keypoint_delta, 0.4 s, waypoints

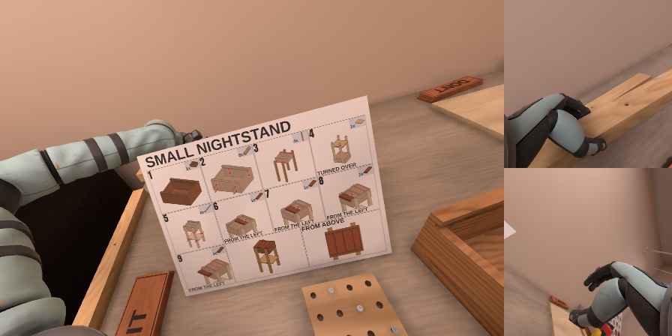R 323 140 178, 21 71 67, 22 -71 67, 44, tips 12 11 104, 17 67 105, 3 68 105. L -197 349 510, 42 91 1, 5 -1 -100, 34, tips 14 -15 105, 19 -61 105, 3 -61 105. Base. Head 35 20. Camera 1149, -15 63 76, 97 23 0

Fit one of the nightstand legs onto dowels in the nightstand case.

R500500500499503497501497503t500500500i500501500m499500500 L494421546501497502502501473t504466488i498522493m501511497 B500500500
